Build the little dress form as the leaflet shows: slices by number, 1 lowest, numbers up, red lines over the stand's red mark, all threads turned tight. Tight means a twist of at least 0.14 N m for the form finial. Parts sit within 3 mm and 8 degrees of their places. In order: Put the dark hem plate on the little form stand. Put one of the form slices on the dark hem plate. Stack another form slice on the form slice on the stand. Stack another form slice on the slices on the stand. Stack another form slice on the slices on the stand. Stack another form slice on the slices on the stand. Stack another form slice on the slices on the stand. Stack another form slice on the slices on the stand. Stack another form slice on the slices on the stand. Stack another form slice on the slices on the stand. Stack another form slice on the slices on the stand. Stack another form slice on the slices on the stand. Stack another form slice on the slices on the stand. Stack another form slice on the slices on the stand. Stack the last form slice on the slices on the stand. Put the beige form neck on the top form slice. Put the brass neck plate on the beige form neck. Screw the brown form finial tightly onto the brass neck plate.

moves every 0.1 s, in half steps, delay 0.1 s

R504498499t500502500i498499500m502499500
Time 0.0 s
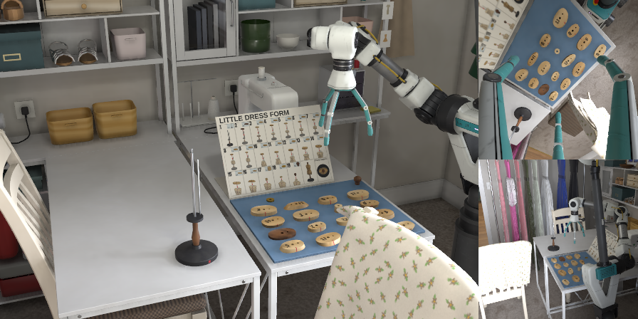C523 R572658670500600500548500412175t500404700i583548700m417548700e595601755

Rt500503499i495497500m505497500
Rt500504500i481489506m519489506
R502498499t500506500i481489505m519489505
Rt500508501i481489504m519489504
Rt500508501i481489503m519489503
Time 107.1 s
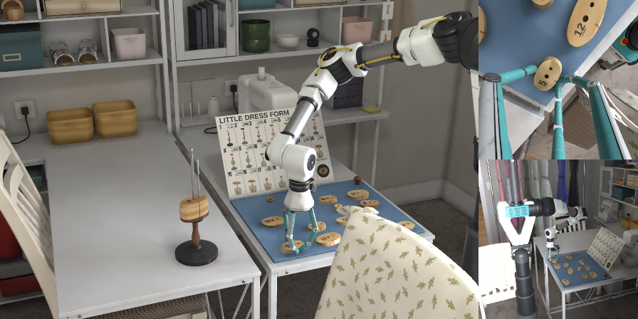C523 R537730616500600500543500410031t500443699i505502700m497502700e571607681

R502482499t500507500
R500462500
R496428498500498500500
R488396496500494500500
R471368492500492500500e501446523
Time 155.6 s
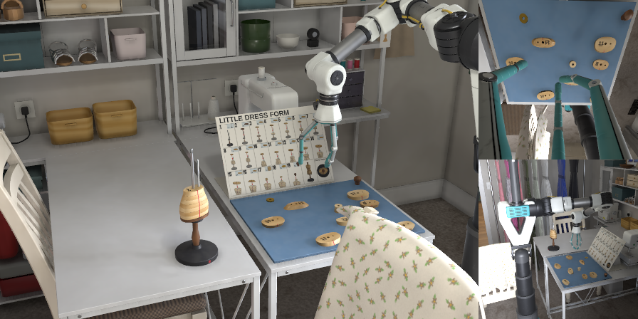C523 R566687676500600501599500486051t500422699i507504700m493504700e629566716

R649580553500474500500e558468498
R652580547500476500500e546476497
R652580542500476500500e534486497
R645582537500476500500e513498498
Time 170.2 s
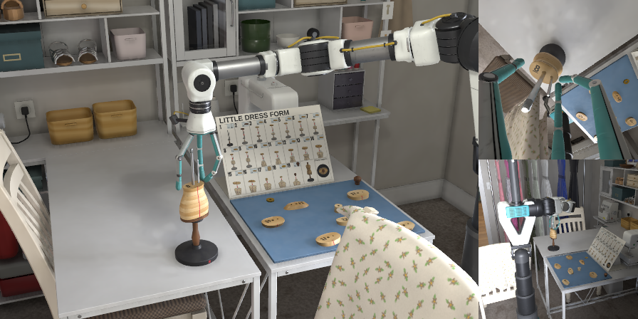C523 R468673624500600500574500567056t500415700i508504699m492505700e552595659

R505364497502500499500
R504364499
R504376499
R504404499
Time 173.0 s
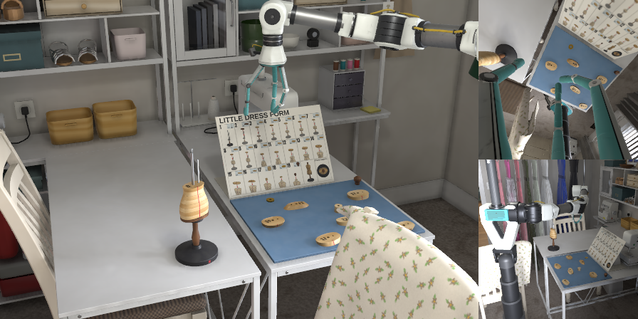C523 R518641678500600500595500531056t500415700i508504699m492505700e609581675

hold
hold
hold
hold
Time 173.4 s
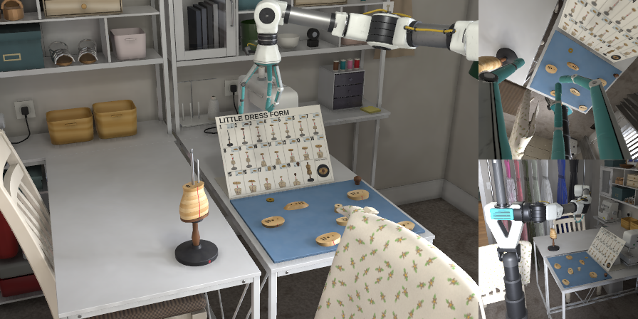C523 R516640680500600500595500531056t500415700i508504699m492505700e605580679

hold
hold
hold
hold
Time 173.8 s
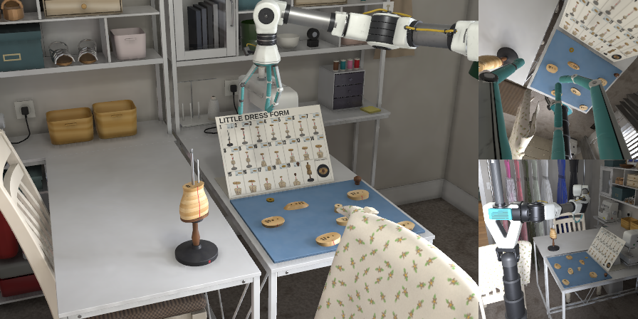C523 R516640678500600500595500531056t500415700i508504699m492505700e605580678

hold
hold
hold
R522496493
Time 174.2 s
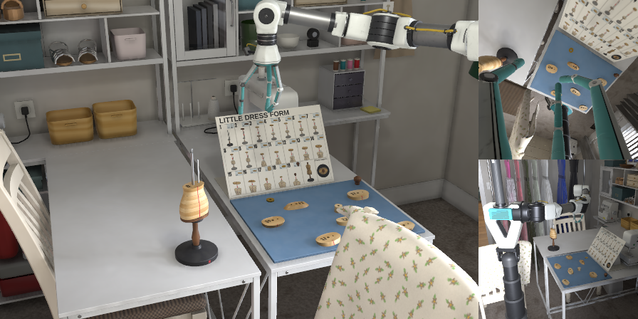C523 R516640679500600500595500531056t500415700i508504699m492505700e605580678

R541496490500498500500
R578496485
R607496478500496500500
R637502473500494500500
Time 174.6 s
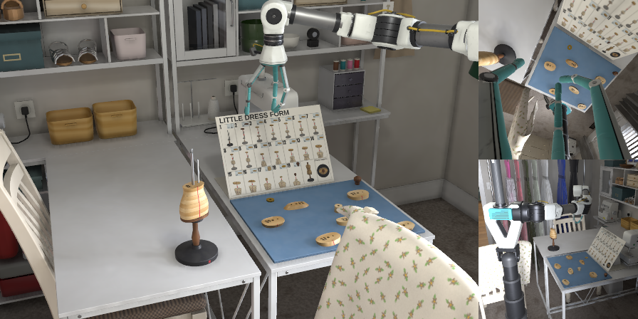C523 R523640678500600501595500532056t500415700i508504699m492505700e609582682

R654512469500492500500
R662528466499492498500
R663544465497492499500
R657562467496492498500
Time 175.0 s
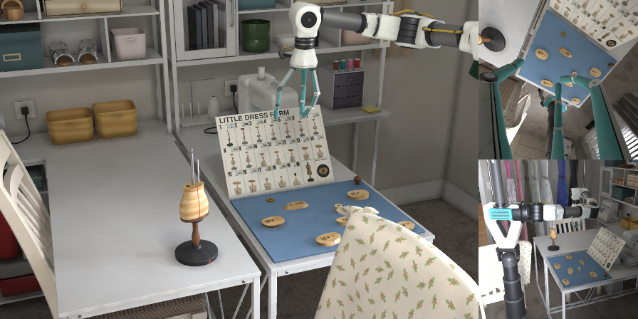C523 R543642674499600501594500535056t500415700i508504699m492505700e629584694

R650576467
R641590468498494497500
R635600469499492498500
R629606471499492498500
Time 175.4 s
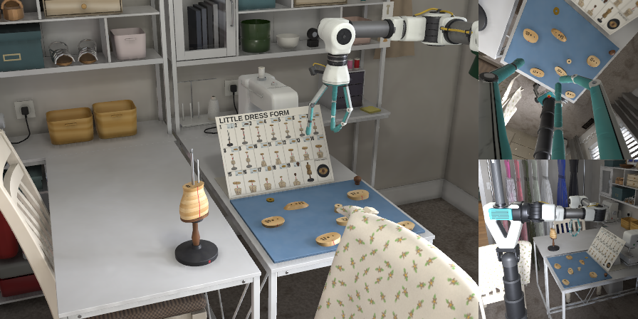C523 R567654669499600501592500539056t500415700i508504699m492505700e650583701

R627610472499492498500
R626610473499494498500
R626612473497494499500
R627610472497492499500
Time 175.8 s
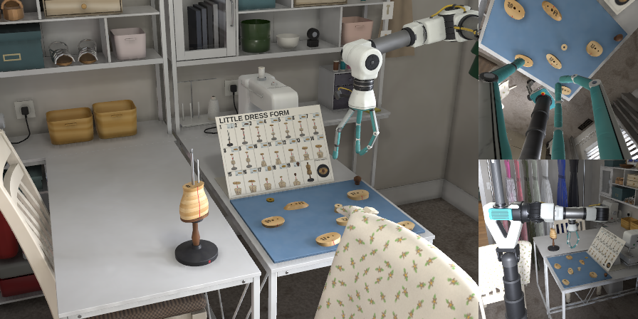C523 R590674665500600501590500543056t500415700i508504699m492505700e665580703

R628610474
R627610472500492500500
R626612473500492500500
R626612473500492500500
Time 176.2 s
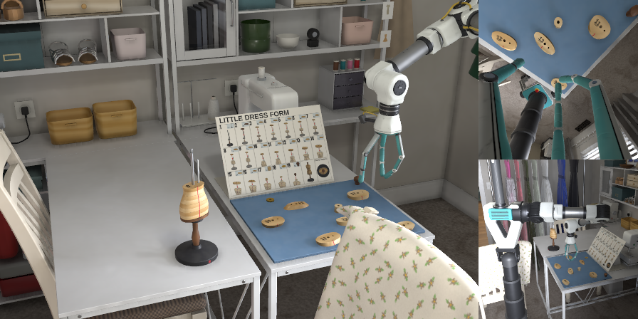C523 R610692661500600501589500547056t500415700i508504699m492505700e673576703

R621612474500492500500
R609610477
R590606480500494500500
R560590485
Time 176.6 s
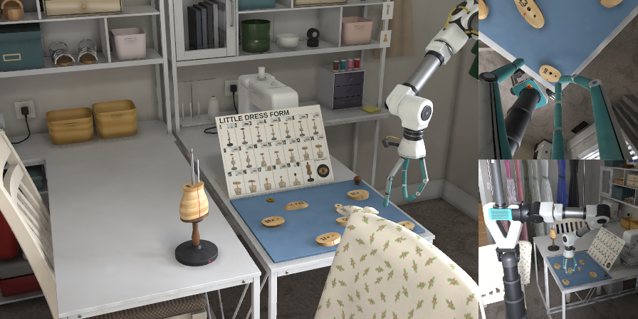C523 R626708658500600501587500550056t500415700i508504699m492505700e674577703

R535568492499496498500
R517540494
hold
hold
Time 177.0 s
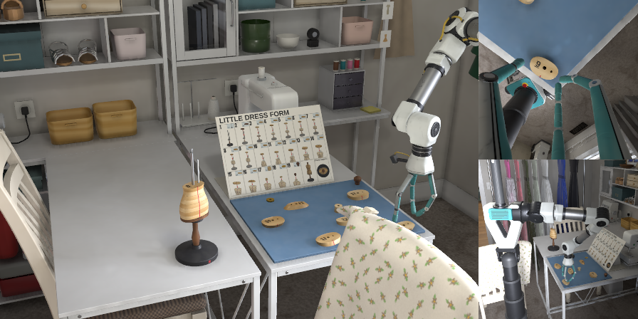C523 R634721656500600500586500552056t500415700i508504699m492505700e671583703

hold
hold
hold
R501498497
R499500498
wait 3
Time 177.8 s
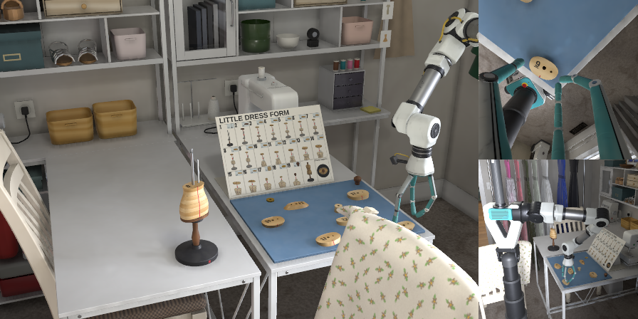C523 R634722656501600500586500552056t500415700i508504699m492505700e671584703

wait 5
R501508497501500502500
R501522497
R501534497
R502538496
R502534496
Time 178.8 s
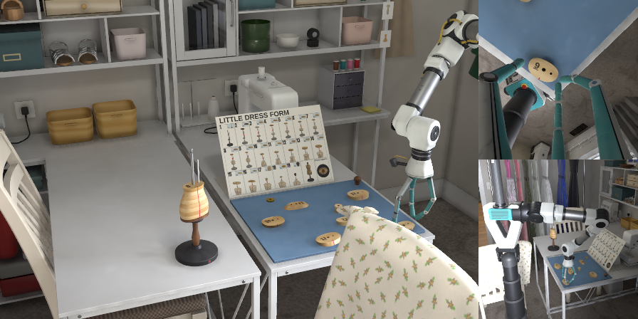C523 R634725656500600500586500552056t500415700i508504699m492505700e670586703

R502526496
hold
hold
hold
